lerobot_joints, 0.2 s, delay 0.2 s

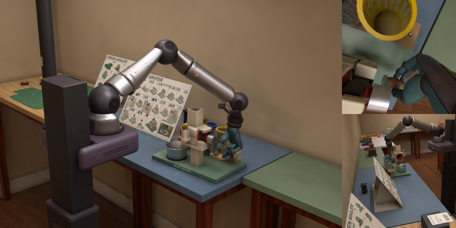R joints -5 69 -48 78 50 66 -38, 496 -175 977, -70 19 -69, 68 -15 -72, 19, tips 12 27 124, 22 60 125, 3 62 125, -11 43 56, -22 42 51. Torso joints 848. Base. Camera -860 -1315 1759, 65 69 -32, 72 -69 0
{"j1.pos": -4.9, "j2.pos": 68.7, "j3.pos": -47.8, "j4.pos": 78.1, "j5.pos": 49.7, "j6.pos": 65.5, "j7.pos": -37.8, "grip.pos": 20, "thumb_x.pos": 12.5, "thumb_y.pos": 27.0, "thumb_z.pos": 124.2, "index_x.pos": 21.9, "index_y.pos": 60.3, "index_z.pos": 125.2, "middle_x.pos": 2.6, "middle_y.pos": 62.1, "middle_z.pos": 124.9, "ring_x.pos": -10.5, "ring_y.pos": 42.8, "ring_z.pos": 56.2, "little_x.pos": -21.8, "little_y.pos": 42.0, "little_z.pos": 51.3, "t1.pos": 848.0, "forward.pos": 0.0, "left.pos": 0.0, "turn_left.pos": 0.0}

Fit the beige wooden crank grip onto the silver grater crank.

{"j1.pos": -5.5, "j2.pos": 68.5, "j3.pos": -47.8, "j4.pos": 78.6, "j5.pos": 49.7, "j6.pos": 65.4, "j7.pos": -37.3, "grip.pos": 4, "thumb_x.pos": 27.1, "thumb_y.pos": 68.5, "thumb_z.pos": 104.2, "index_x.pos": 20.0, "index_y.pos": 38.1, "index_z.pos": 115.2, "middle_x.pos": 5.6, "middle_y.pos": 43.8, "middle_z.pos": 114.9, "ring_x.pos": -10.8, "ring_y.pos": 43.2, "ring_z.pos": 56.0, "little_x.pos": -21.2, "little_y.pos": 41.5, "little_z.pos": 51.6, "t1.pos": 847.9, "forward.pos": 0.0, "left.pos": 0.2, "turn_left.pos": 0.0}
